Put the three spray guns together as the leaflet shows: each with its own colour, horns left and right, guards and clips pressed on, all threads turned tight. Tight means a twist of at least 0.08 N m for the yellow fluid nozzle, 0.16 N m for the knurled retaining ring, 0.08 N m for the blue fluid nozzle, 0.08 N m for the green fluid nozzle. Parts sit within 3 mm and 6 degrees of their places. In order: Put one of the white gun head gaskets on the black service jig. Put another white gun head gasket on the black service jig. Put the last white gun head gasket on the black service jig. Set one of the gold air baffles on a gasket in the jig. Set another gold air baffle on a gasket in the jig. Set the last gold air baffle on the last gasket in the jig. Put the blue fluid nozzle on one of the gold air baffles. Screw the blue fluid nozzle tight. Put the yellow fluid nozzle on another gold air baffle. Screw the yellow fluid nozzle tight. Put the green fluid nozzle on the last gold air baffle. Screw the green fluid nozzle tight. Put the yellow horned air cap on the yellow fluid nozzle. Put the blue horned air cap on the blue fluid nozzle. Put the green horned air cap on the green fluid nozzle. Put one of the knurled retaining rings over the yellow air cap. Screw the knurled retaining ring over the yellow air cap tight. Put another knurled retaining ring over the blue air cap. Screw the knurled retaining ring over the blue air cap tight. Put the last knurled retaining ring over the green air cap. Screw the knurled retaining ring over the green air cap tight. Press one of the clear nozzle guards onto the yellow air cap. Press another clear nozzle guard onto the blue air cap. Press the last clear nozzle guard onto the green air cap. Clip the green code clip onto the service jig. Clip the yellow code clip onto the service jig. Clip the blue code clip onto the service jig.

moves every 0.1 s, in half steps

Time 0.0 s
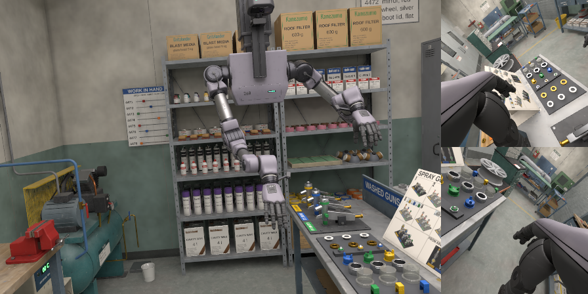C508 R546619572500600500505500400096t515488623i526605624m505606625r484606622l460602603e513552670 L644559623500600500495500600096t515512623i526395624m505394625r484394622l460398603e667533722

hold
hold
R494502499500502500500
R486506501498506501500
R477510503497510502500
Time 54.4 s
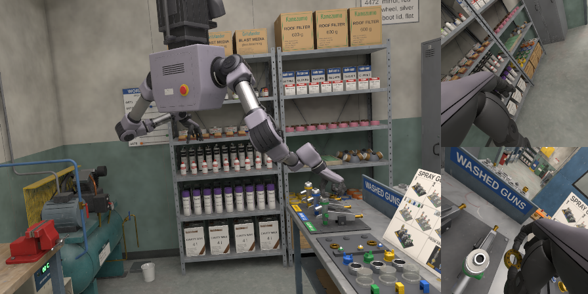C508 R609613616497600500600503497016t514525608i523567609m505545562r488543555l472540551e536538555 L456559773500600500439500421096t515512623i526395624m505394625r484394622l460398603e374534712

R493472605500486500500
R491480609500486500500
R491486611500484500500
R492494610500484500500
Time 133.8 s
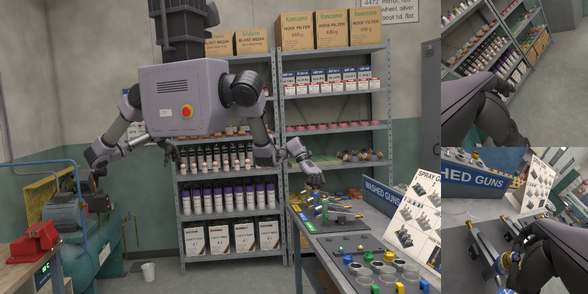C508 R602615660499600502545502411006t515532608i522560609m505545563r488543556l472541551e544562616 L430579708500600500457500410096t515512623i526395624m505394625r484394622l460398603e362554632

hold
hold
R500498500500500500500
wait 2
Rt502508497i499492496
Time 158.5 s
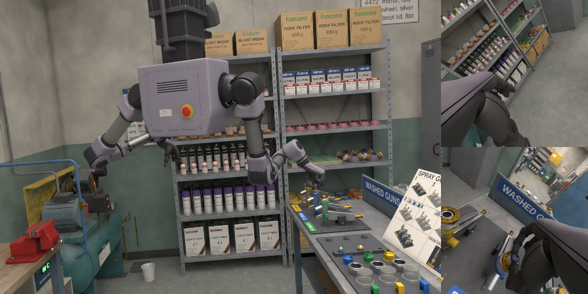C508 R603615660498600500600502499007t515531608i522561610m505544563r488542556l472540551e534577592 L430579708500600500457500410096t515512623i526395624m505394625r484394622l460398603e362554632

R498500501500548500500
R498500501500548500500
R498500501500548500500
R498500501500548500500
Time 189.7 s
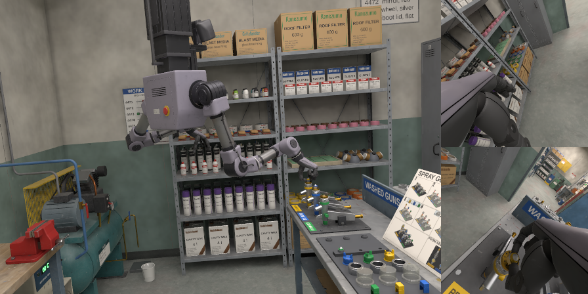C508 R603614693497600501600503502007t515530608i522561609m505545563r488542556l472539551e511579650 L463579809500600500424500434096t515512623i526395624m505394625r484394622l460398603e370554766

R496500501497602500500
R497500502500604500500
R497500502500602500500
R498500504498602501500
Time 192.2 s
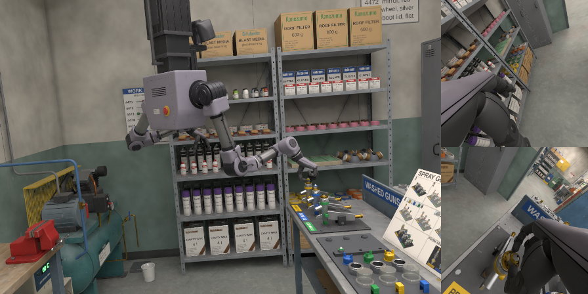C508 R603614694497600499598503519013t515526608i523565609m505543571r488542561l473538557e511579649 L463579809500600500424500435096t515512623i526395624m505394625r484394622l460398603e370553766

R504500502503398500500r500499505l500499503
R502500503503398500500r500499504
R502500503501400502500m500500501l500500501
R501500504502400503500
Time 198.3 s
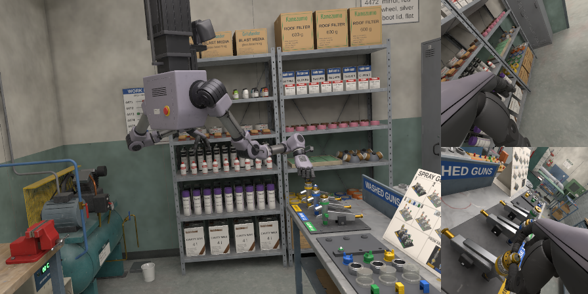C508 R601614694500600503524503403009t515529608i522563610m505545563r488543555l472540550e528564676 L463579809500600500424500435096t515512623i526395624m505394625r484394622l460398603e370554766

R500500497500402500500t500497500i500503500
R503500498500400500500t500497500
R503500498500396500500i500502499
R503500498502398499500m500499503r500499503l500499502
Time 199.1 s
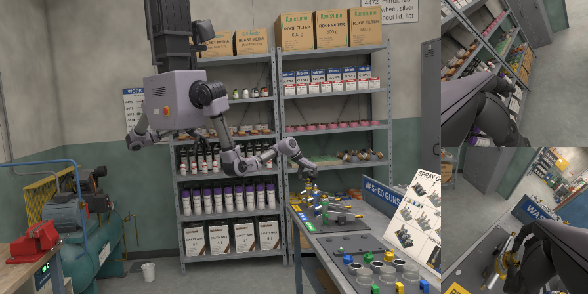C508 R602615694498600499598503519014t516526608i523566610m505544571r488541562l473539556e511579649 L463579809500600500424500435096t515512623i526395624m505394625r484394622l460398603e370553766

R504500502501396502500m500499504r500499504l500499504
R504500502503398500500r500499503l500499503
R502498503503396500500r500499502
R502500503501398502500m500500501
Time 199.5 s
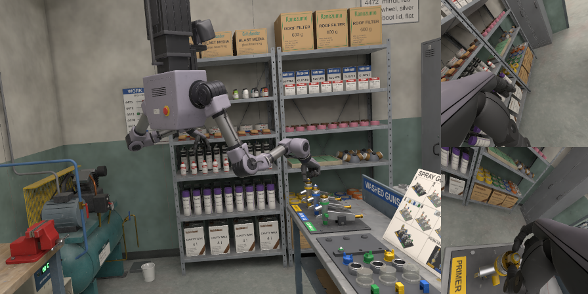C508 R603615694499600497557503582013t516526608i523566610m505543574r489540566l473538560e521576634 L463579809500600500424500435096t515512623i526395624m505394625r484394622l460398603e370553766

R502500503501398504500
R500498503501398504500
R500498503502400503500
R500498503501396502500
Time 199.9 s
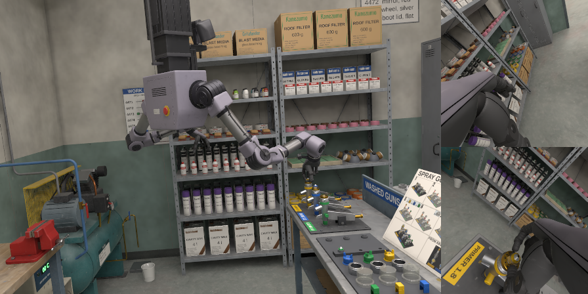C508 R603615695501600497485503599013t516526608i523566610m505543574r489540566l473538560e536569634 L463579809500600500424500435096t515512623i526395624m505394625r484394622l460398603e370554766

R500498503501396502500
R498498504500396503500
R497498502498398504500
R494498502498404504500
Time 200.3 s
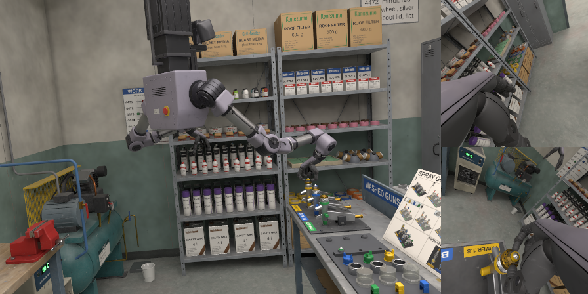C508 R603615695503600499421503561013t516526608i523566610m505543574r489540566l473538560e549558653 L463579809500600500424500434096t515512623i526395624m505394625r484394622l460398603e370554766

R494496502500442503500
R496496501498476501500
hold
hold
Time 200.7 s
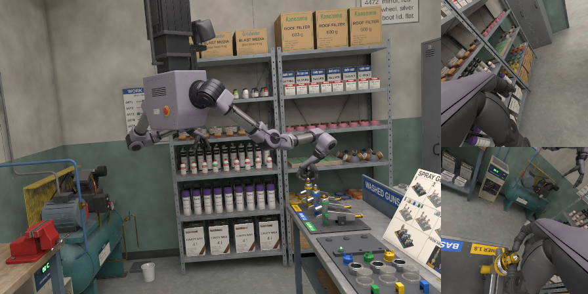C508 R602614695503600499411503545013t516526608i523566610m505543574r489540566l473538560e552553660 L463579809500600500424500435096t515512623i526395624m505394625r484394622l460398603e370554766

R498500501498502501500t500502500i500498500
R500502500498504501500t500505500i500495500
R500502500500504500500
R500500500500504500500i500495500
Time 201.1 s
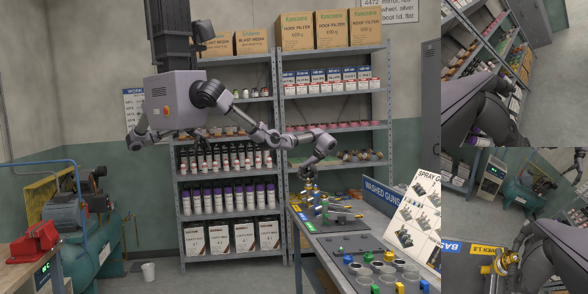C508 R602615695502600498412503547008t516530609i522562610m505543574r489540566l473538560e552553660 L463579809500600500424500435096t515512623i526395624m505394625r484394622l460398603e370554766

R500500500500504500500t500498500i500499500
R500500500500510500500t501502498i500496498m500500499r500500499l500500499
R502500499500546500500t501507496i500492495m500500497r500500497l500500497
R503502498500582500500i500493496
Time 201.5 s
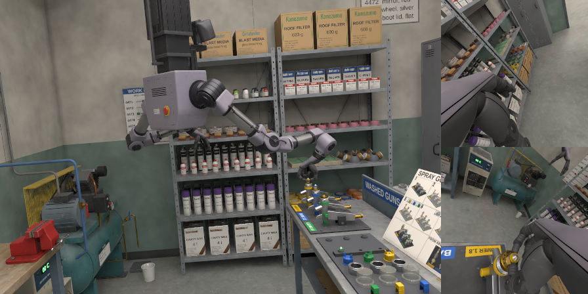C508 R603615696502600498425503567007t516530608i522561609m505543572r489540564l473538558e550556656 L463579809500600500424500435096t515512623i526395624m505394625r484394622l460398603e370553766

R503500495500598500500t500505498i499495497m500500497r500500497
R503500495500602500500t501506498i500494497m500500497r500500497l500500498
R502500496502602499500t501507497i499492496m500500497l500500498
R502500496502602499500t502508497i499491496m500500497r500500497l500500498
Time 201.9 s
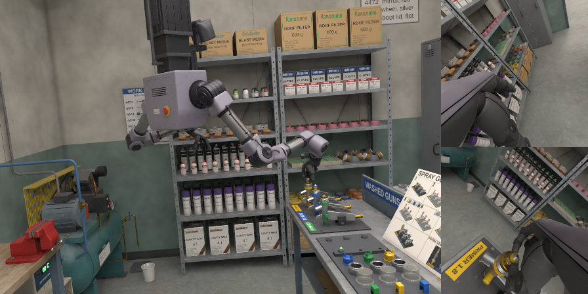C508 R603615695500600497492503600007t515530608i522561609m505543569r489540561l473538555e539567637 L463579809500600500424500435096t515512623i526395624m505394625r484394622l460398603e370553766

R499500496502604499500t502510496i499490495m500500497r500501497l500500498
R499500496502602499500m500500497l500501498
R498500497500600500500t503512496i499488494m500500497r500501498l500501498
R498500497500604500500m500500497r500501498l500501498
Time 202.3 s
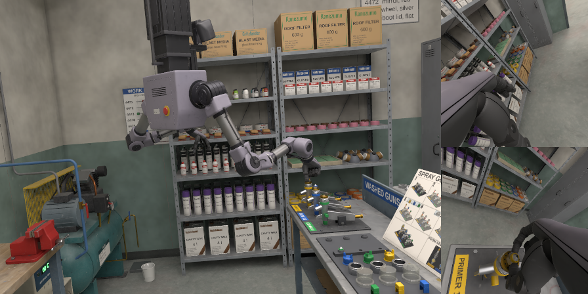C508 R603615694497600498563503577007t515530608i522561610m505543565r488541558l473539553e524575632 L463579809500600500424500435096t515512623i526395624m505394625r484394622l460398603e370554766

R496502498499602498500
R496502498499602498500
R494502499499602498500m500502499r500501499l500501499
R496502501497602500500
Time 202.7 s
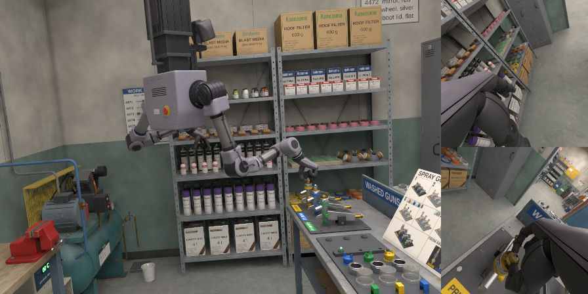C508 R603615693497600500599503512007t515531608i522561610m505544563r488542556l472539551e512579646 L463579809500600500424500435096t515512623i526395624m505394625r484394622l460398603e370554766

R494502502498602501500
R494502502500604500500
R495502504500604500500
R497500505498600501500
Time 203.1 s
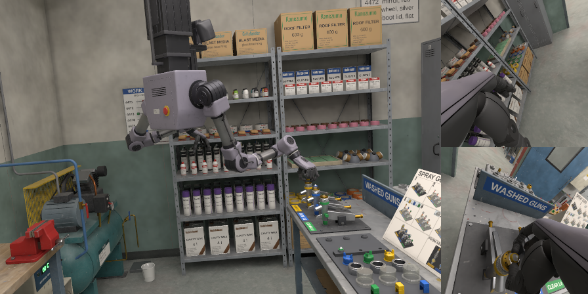C508 R602615693498600503580503440008t515530608i522561610m505545563r488543556l472540551e513576662 L463579809500600500424500435096t515512623i526395624m505394625r484394622l460398603e370554766

R497500505498602501500
R497500505498604501500
R498500507498600501500
R498500507498594501500
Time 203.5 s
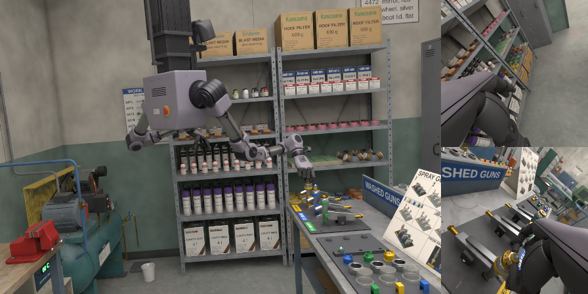C508 R601615694501600503516503401007t515531608i522561610m505545563r488543556l472540551e525567674 L463579809500600500424500434096t515512623i526395624m505394625r484394622l460398603e370554766

R499500506498560501500
hold
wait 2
Rt502509496i499490495
R501500502501498502500t501503499i500497499
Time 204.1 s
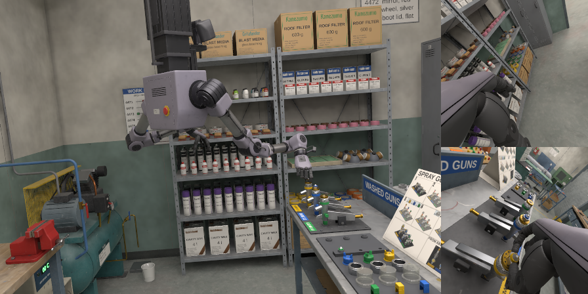C508 R601615694501600502499502400007t515531608i522561610m505545563r488543556l472540551e531562678 L463579809500600500424500435096t515512623i526395624m505394625r484394622l460398603e370554766

R502500503501496502500t500499500i500501500
R502500503500488500500
R503500500500454500500t500499500i500501500
R500500497500418500500t500498500i500501500
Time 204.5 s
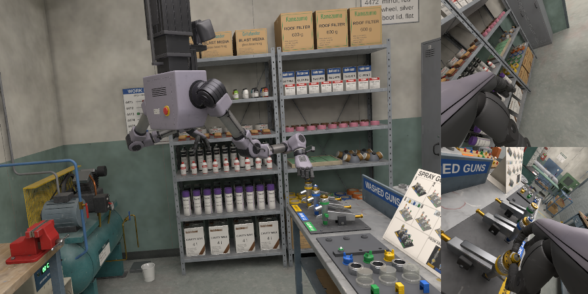C508 R602614694500600503514503401009t515530608i522563610m505545563r488543556l472540551e528564676 L463579809500600500424500435096t515512623i526395624m505394625r484394622l460398603e370554766

R499500496500400500500t500497500i500503500
R503500498500398500500t500497500i500503499
R504500499500398500500i500503499
R503500498502398499500m500499503r500499502l500499502
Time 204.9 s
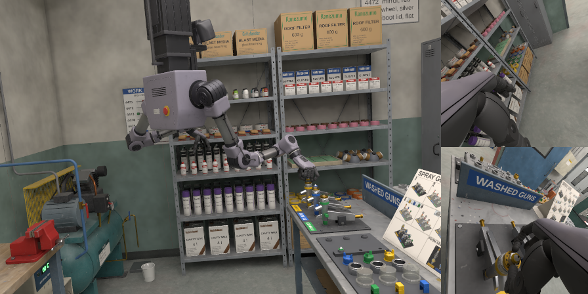C508 R602614694497600502578503438014t515527608i523566610m505545563r488543556l472540551e515575665 L463579809500600500424500435096t515512623i526395624m505394625r484394622l460398603e370553766

R503500498502398499500t501500500m500499506r500499505l500499504
R504500499502400499500i500499500r500499505l501498505
R504500502502400499500i500499500m500500506r500499506l500499505
R504500502502398499500m500500505r500499505l500499504
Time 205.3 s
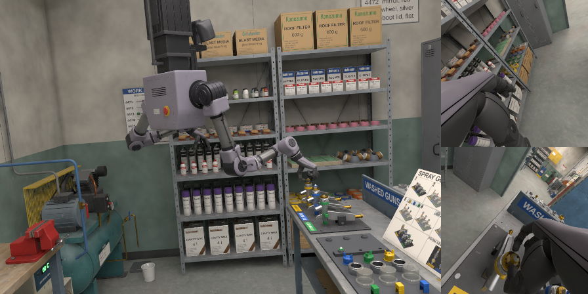C508 R602614694497600500599503510014t516527608i523566609m505544569r488541561l473538556e511579649 L463579809500600500424500435096t515512623i526395624m505394625r484394622l460398603e370553766

R504500502500398500500m500499505r500499504l500500503
R504500502501398502500
R502500503502396503500
R500500503502398503500r500500501
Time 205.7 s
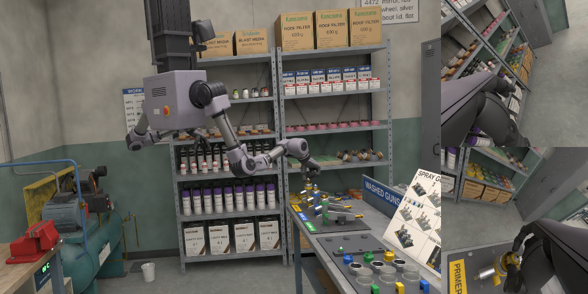C508 R603615694498600497565503576013t516527608i523566609m505543574r489540565l473538559e521576634 L463579809500600500424500435096t515512623i526395624m505394625r484394622l460398603e370553766

R500498503501398502500
R501498504501398502500
R501498504502398503500
R500498503501400504500
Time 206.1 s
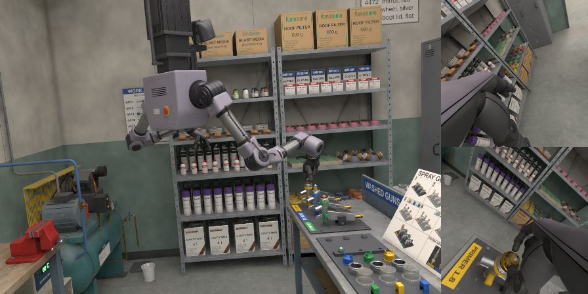C508 R603615695501600497494503600013t516527608i523566609m505543574r489540566l473538559e536569634 L463579809500600500424500435096t515512623i526395624m505394625r484394622l460398603e370553766

R498498501500398503500
R497498502500398503500
R497498502500396503500
R497498502500404503500
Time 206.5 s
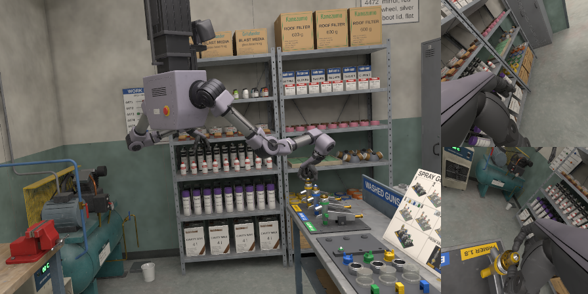C508 R603615695503600498426503567013t516527608i523566609m505543574r489540566l473538559e549558652 L463579809500600500424500434096t515512623i526395624m505394625r484394622l460398603e370554766

R494496502498440504500
hold
R498500497498496501500
hold
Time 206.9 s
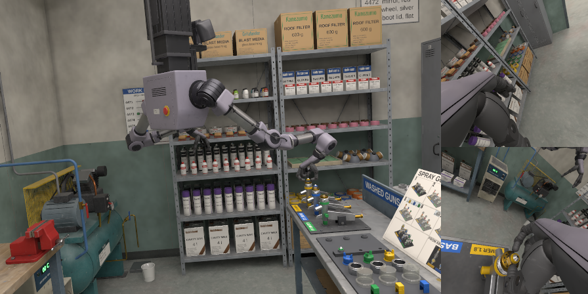C508 R602615695502600499411503545013t516527608i523566609m505543574r489540566l473538559e552553660 L463579809500600500424500435096t515512623i526395624m505394625r484394622l460398603e370554766

R501498502
hold
hold
R500502500500502500500t500503500i500497500
R500502500500504500500t500505500i500495500
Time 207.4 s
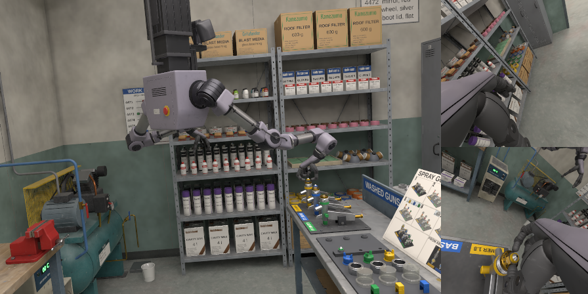C508 R602615696502600499411503545012t516527608i523565609m505543574r489540566l473538559e552553660 L463579809500600500424500435096t515512623i526395624m505394625r484394622l460398603e370554766

R499502498500504500500
R500500500500504500500t500501500i500495500
R500500500500504500500t500500499i500498499
R500500500500510500500t501506497i500493496m500500498r500500498l500500499
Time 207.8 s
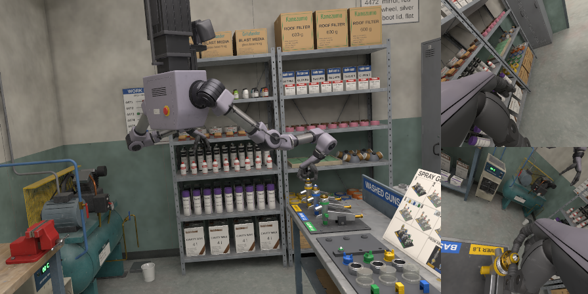C508 R602615695502600499412503548008t515529609i522561610m505543574r489540566l473538559e551554660 L463579809500600500424500435096t515512623i526395624m505394625r484394622l460398603e370553766

R502500499500542500500t501510496i499491495m500500497r500500497l500500497
R503500498500576500500t501505498i500495497m500500497
R503500498500594500500t501507498i499493497m500500497r500500497
R503500498500596500500t501509497i499491496m500500497r500500497l500500498
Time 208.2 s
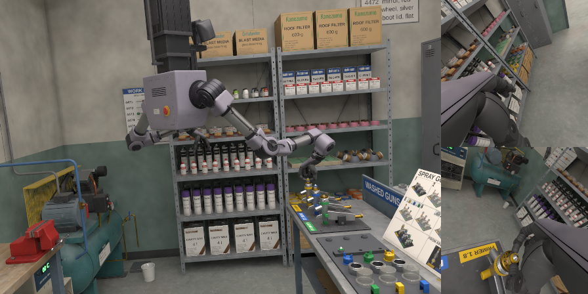C508 R603615695501600497444503583007t515530608i522561609m505543571r489540563l473538556e546562646 L463579809500600500424500435096t515512623i526395624m505394625r484394622l460398603e370553766

R502500496500600500500t502510496i499490495m500500497l500500498
R502500496502596499500t502512495i499488494m500500497r500500497l500500498
R500500497502594499500t503513494i499487493m500500497l500501498
R500500497500596500500t503514494i499486492m500500497r500501497l500501498
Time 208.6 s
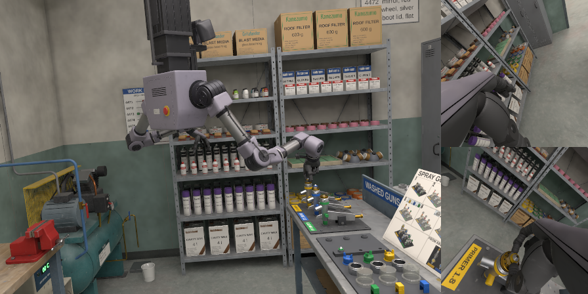C508 R603615695499600497515503599006t515531608i522561610m505543567r489540559l473538554e533571632 L463579809500600500424500435096t515512623i526395624m505394625r484394622l460398603e370553766

R500502497500596500500m500500497l500501498
R498502497500598497500m500501498r500501498l500501498
R498500497499596498500m500501498r500501498
R496500498500596500500
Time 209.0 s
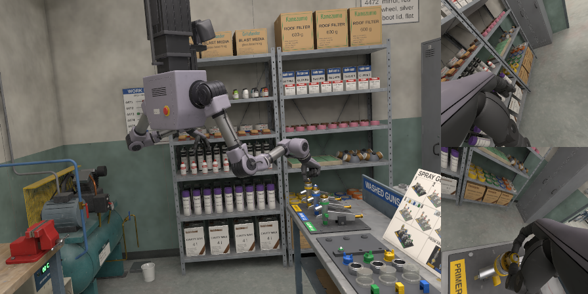C508 R603615694497600499577503564007t515531608i522561610m505544564r488542557l472539551e519577636 L463579809500600500424500434096t515512623i526395624m505394625r484394622l460398603e370554766

R497500500499592498500
R497500500497582500500
R498500501497550500500
R498500501499518498500
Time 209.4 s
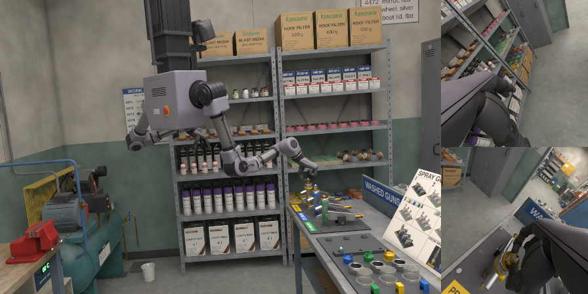C508 R603615693497600500599503514007t515531608i522561610m505544563r488542556l472539551e511579647 L463579809500600500424500435096t515512623i526395624m505394625r484394622l460398603e370554766

hold
hold
R498500501498516501500m500501500r500501500l500501499
R498500501498532501500i499485491
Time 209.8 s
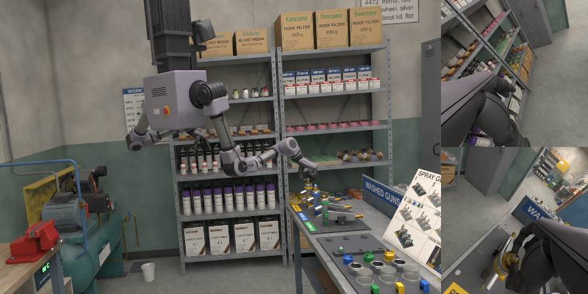C508 R603615693498600500600502508007t515531608i522561610m505545563r488542556l472540551e511579649 L463579809500600500424500435096t515512623i526395624m505394625r484394622l460398603e370554766

R498500501500540500500t503513494i499487492
R498500501500544500500t503514494i499485491
R497500502500546500500
R497500502500548500500
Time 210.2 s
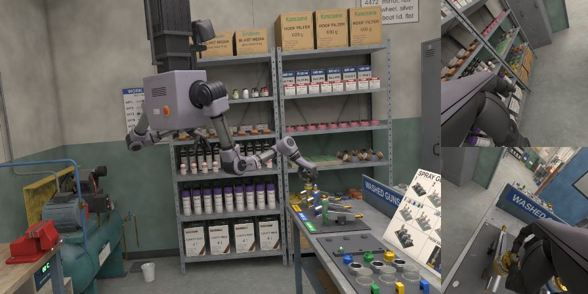C508 R602615693498600501597502476007t515531608i522561610m505545563r488543556l472540550e510578656 L463579809500600500424500435096t515512623i526395624m505394625r484394622l460398603e370554766

R497500502500546500500
R498500504500546503500
R500500503500546503500
R498500504500546500500
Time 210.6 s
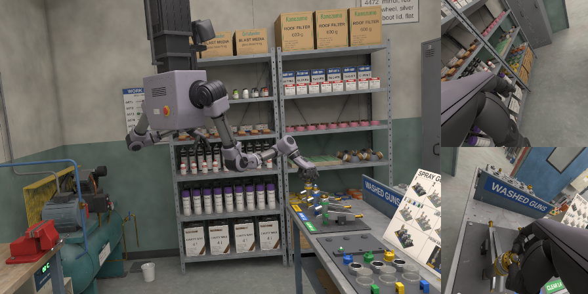C508 R602615693498600502583503444007t515531608i522560610m505545563r488543556l472540550e513575663 L463579809500600500424500435096t515512623i526395624m505394625r484394622l460398603e370554766

R498500504500546500500
R498500504500546500500
R498500504500546500500
R498500504500548500500
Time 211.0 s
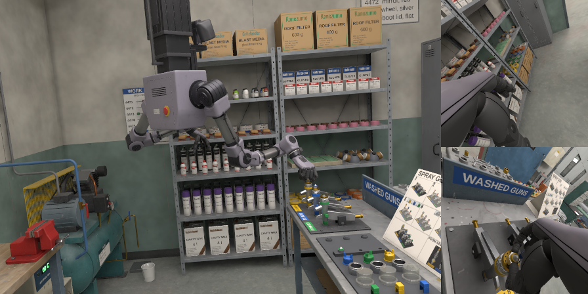C508 R601615693499600502559502419007t515531608i522561610m505545563r488543556l472540550e518572669 L463579809500600500424500435096t515512623i526395624m505394625r484394622l460398603e370554766

R500500503500548503500
R500500503500546503500
R500500503500546500500
R501500504500546500500
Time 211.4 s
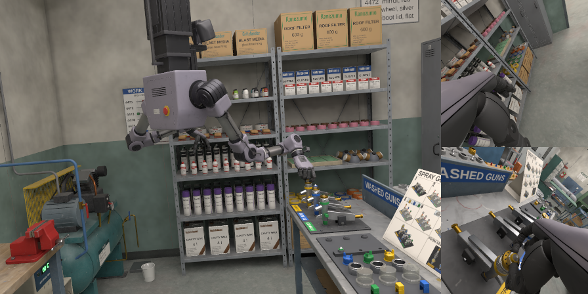C508 R601615694500600502527502404007t515531608i522561610m505545563r488543556l472540550e525567674 L463579809500600500424500434096t515512623i526395624m505394625r484394622l460398603e370554766

R501500504501544502500
R500500503501542502500
R500500503500528500500
hold
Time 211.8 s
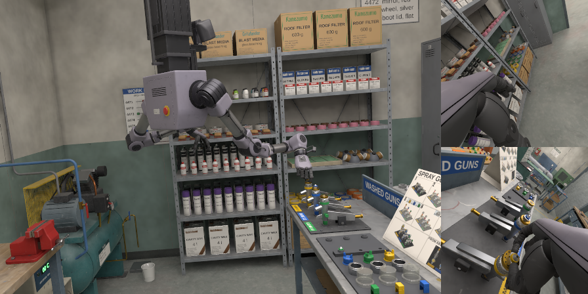C508 R601615694501600502499502400007t515531608i522561610m505545563r488543556l472540550e531562677 L463579809500600500424500434096t515512623i526395624m505394625r484394622l460398603e370554766

hold
hold
Rt501507497i499492496
R501500502501498502500t499500500i500499500
R501500502500496500500t500499500i500501500
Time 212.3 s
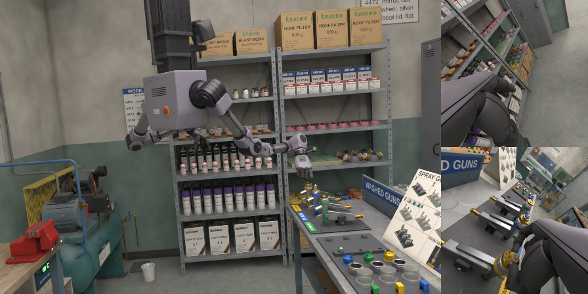C508 R601615694500600503499503400008t514530609i522561610m505545563r488543556l472540550e531562678 L463579809500600500424500435096t515512623i526395624m505394625r484394622l460398603e370553766

R501500502500488500500
R500500500500454500500t501499500i500501500
R502500499500418500500t500498500i500501500
R500502497500404500500t500496500i500503500
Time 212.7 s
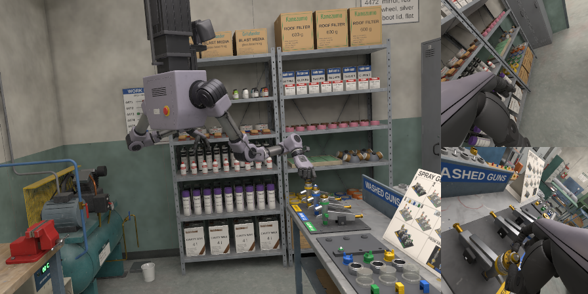C508 R601615694499600503541503409011t515529609i522564611m505545563r488543556l472540550e524567674 L463579809500600500424500435096t515512623i526395624m505394625r484394622l460398603e370554766

R503500498500398500500t500497500i500503499
R503500498500398500500t500499500i500503499
R503500498502398499500m500499503r500499502l500499502
R503500498502398499500m500499506r500498506l500499504
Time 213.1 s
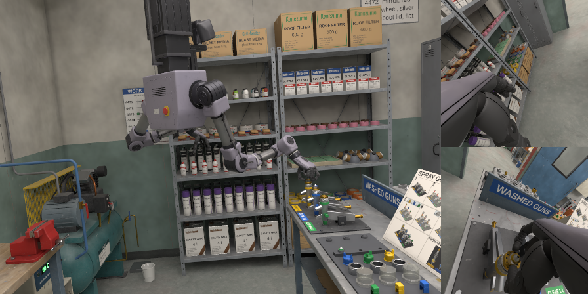C508 R602614694497600501593503462014t515527609i523567610m505545564r488542557l472540551e512576661 L463579809500600500424500435096t515512623i526395624m505394625r484394622l460398603e370553766

R504500499502398499500i500499500r500497507l500499505
R504500499502398499500i500499500m500500506r500498506l500499505
R504500502500400500500m500500505r500499504l500499504
R502500503501398502500m500499505r500500503l500499504
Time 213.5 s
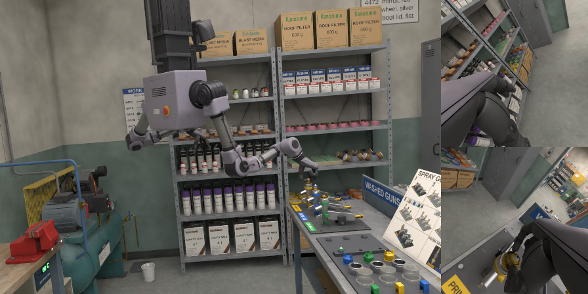C508 R603615694497600498593503538013t515527609i523566609m505544572r489540564l473538557e512579645 L463579809500600500424500435096t515512623i526395624m505394625r484394622l460398603e370553766

R502500503501398502500
R503500500503398500500
R502500503502398503500
R501500502502400503500
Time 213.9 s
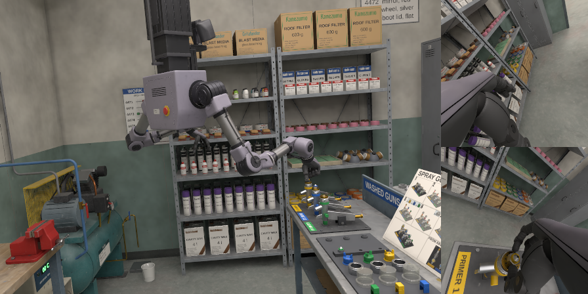C508 R603615694499600497540503592013t515527609i523566609m505543574r489540566l473538559e525575632 L463579809500600500424500435096t515512623i526395624m505394625r484394622l460398603e370553766

R501498504501400502500
R500498503501398502500t501500500
R500498503501398504500
R498498501500396503500
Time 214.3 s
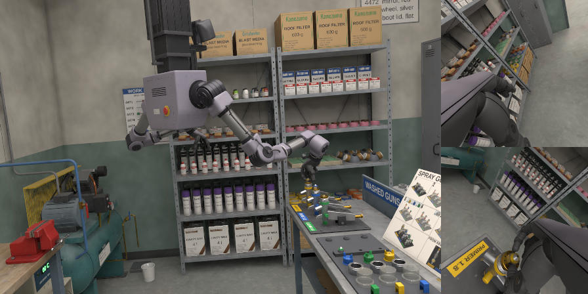C508 R603615695502600497466503594013t516527609i523566609m505543574r489540566l473538559e540567638 L463579809500600500424500434096t515512623i526395624m505394625r484394622l460398603e370554766

R497498502500398503500
R497498502500398503500
R496498501500402503500
R496496501498440504500
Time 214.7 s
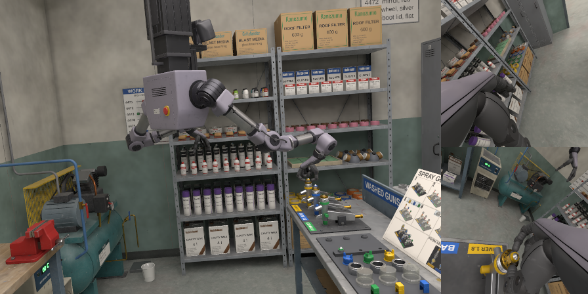C508 R603615696503600500413503549013t516527609i523566609m505543574r489540566l473538559e551555657 L463579809500600500424500434096t515512623i526395624m505394625r484394622l460398603e370554766

R496496501497480502500
hold
hold
R500500500t500502500i500498500
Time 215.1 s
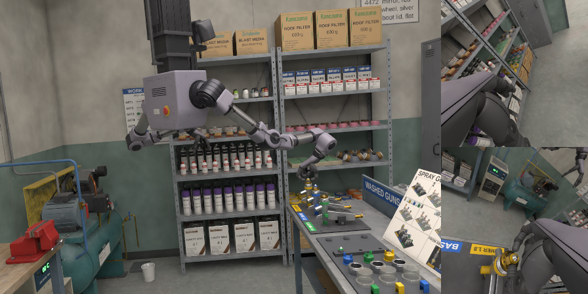C508 R602614695502600499411503545013t516527609i523566609m505543574r489540566l473538559e552553660 L463579809500600500424500435096t515512623i526395624m505394625r484394622l460398603e370554766

R500502500500504500500t500505500i500495500
hold
R499500498500504500500i500495500
R500500500500504500500t500498500
